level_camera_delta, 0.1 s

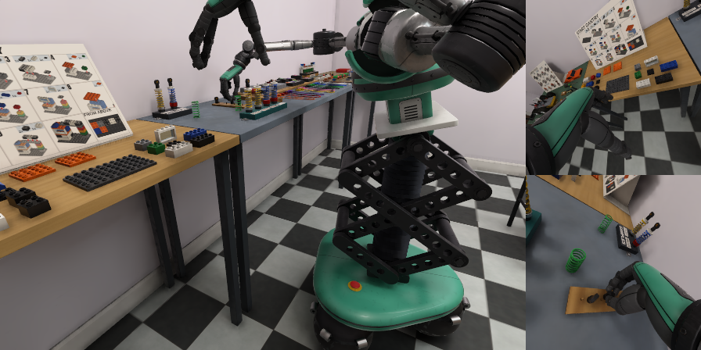R -144 203 1288, 0 100 0, -84 0 -55, 4, tips 15 37 124, 23 57 125, 6 56 125, -10 40 60, -21 40 54. L -55 21 562, 1 100 0, 99 -1 -11, 96, tips 15 12 123, 21 -106 124, 4 -106 125, -13 -107 122, -28 -104 102. Base. Camera 1042, -1 41 91, 100 3 0

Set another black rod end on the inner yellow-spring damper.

R501475499501494501496t501508498i499496499m499497499r500500499l500501498 L500500500 B500500500
